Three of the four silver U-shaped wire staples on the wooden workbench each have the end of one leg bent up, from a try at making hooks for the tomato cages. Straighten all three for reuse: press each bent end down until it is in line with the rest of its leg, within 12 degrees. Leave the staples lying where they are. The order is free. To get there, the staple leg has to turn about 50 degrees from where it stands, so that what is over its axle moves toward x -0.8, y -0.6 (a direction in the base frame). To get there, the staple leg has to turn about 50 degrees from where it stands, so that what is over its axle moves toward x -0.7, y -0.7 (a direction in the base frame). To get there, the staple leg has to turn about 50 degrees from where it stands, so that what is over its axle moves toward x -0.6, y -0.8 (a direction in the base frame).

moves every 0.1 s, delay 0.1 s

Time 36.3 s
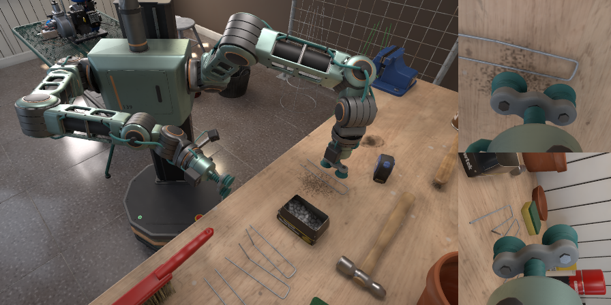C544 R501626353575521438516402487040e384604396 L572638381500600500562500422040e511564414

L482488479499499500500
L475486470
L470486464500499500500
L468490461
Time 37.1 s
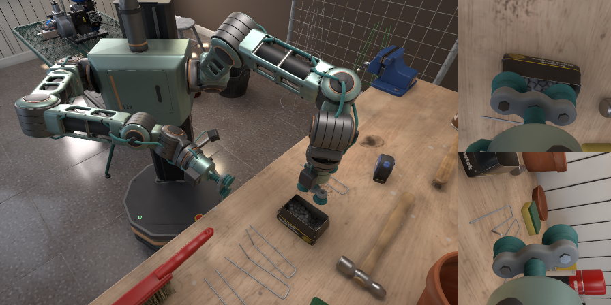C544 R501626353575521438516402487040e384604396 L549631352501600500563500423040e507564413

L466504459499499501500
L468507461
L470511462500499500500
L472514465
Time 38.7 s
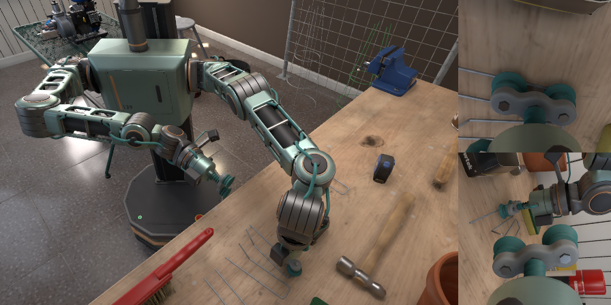C544 R500626353575521438516402487040e384604396 L534651323500600500566500425040e514592398

L500508501
L499505502
L497502503500501500500
L495501505500502500500
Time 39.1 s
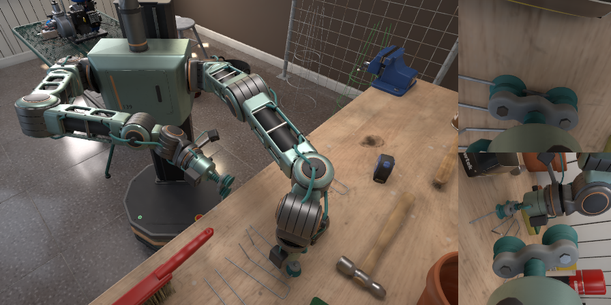C544 R501626353575521438516402487040e384604396 L534654323500600500566500425040e514593398

L494501507500503500500
L493501509500504500500
R500501499 L492501510500504500500
R503503496 L492501510500503500500
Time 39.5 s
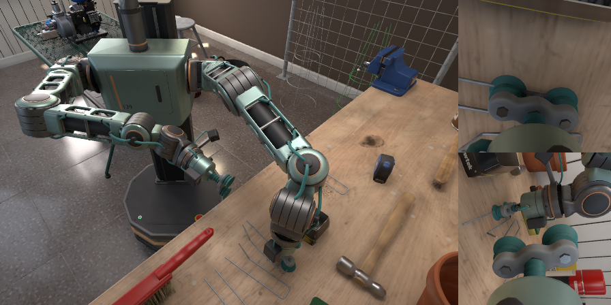C544 R501626353575521438516402487040e384604396 L531654327500600499562500421040e509589398

R507505493 L493501509
R509507492501500501500 L495501506500501500500
R510507491 L497501504
R510507491 L499505502
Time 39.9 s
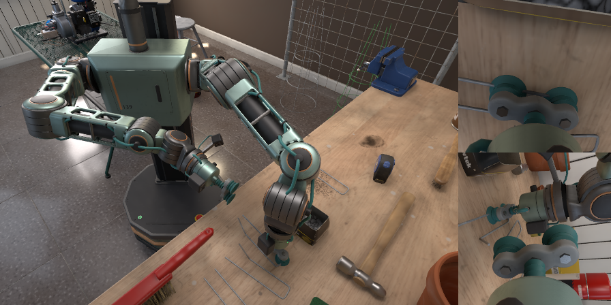C544 R504628350575522438517402487040e387605397 L528654330500600499560499420040e503584399

R509508491 L499510501
R509508491500500501500 L500512501
R508506491 L500512501
R505504495 L500513501
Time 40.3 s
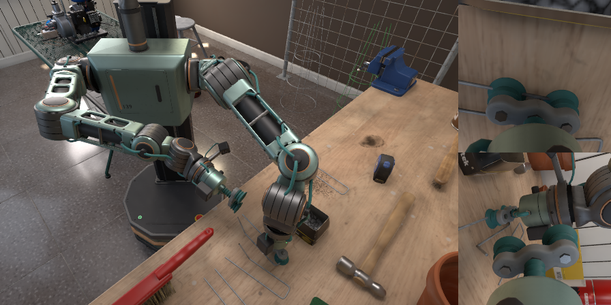C544 R508631346575522438518403486040e393608398 L528655330500600499560499420040e502584398

hold
hold
R501501498
hold
R502502497
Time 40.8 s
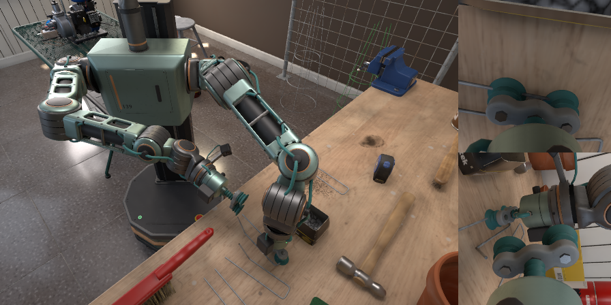C544 R508632345575522438518403487040e394609398 L528655330500600499560499420040e503584398

R509506489501499500500
R514511482501499499500
R510513487
R503511496501500500500
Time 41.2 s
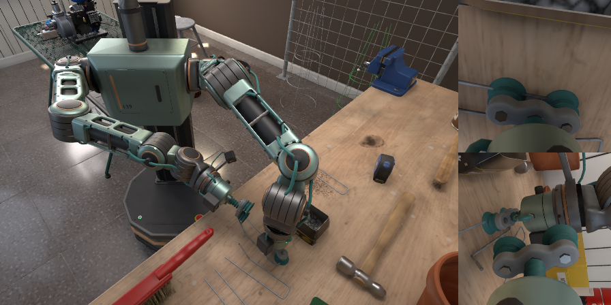C544 R512635341576522439517403486040e399611400 L528655330500600499560499420040e503584398

R498507501501500501500
R497505502501500502500
R497508502502500502500
R498511501502500502500
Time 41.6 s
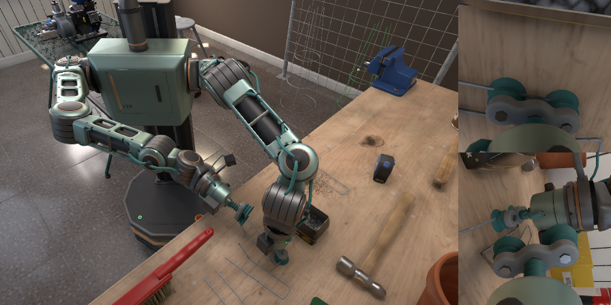C544 R511638341575524439519403485040e399612400 L528655330500600499560499420040e503584398

R498514501502500502500
R498517502
R498519503501500502500
R498520503 L500513500
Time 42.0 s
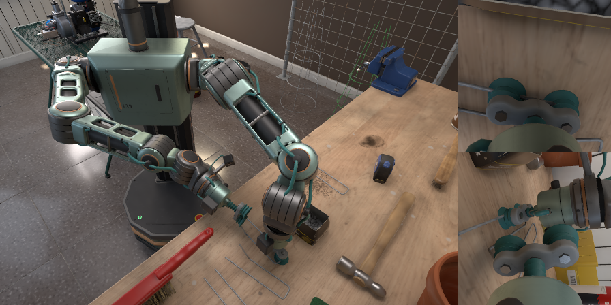C544 R510639342575526439520404483040e398613399 L528655330500600499560499420040e503585398

R499520503
R498518502500499500500
R497517503500499499500
R495516502499500499500
